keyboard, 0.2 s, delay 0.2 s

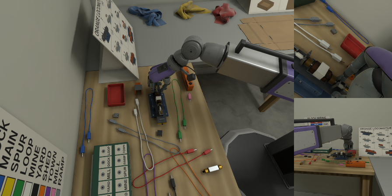R 46 575 428, 0 100 0, -99 0 -12, 8, tips 15 29 122, 15 67 123, 7 37 86, -8 32 78, -18 32 70. Base. Camera 625, 0 83 56, 100 0 0

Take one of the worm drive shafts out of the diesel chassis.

> x7 thumb 0 2 0 index 1 -1 -1
